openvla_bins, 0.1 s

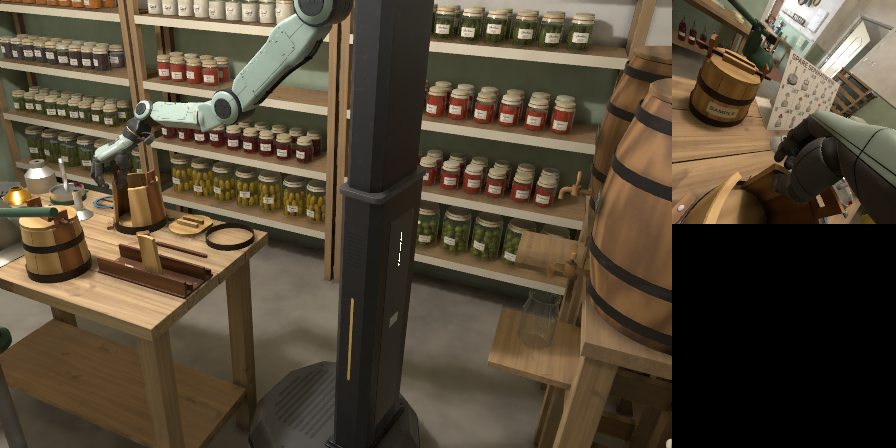R -720 -125 1721, -11 90 43, -92 7 -39, 18, tips 19 38 148, 31 75 150, 8 74 150, -13 49 78. Base. Camera 837, 3 -89 -45

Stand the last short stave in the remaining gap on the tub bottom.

128 128 128 128 128 128 40 128 128 128 128 128 128 128 128 128 128 128 128 128 128 128
